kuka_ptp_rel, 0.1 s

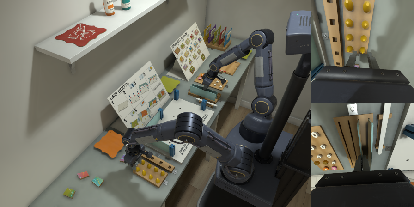R joints 3 20 -15 113 -19 28 -4, 450 -329 52, 26 0 -97, 0 100 0, 2. L joints 13 33 -8 85 -18 55 -10, 498 384 51, 0 0 -100, 0 100 0, 34. Torso joints 470. Base. Camera 12 834 1097, 43 -58 -69, -83 -55 -6

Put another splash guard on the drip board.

R: PTP_REL {A1 -0.81, A2 -1.63, A3 0.08, A4 -0.48, A5 -0.02, A6 2.26, A7 0.21}
R: GRIP(0.0)
L: PTP_REL {A1 0.02, A2 -0.03, A3 0.00, A4 0.05, A5 0.00, A6 -0.04, A7 -0.02}
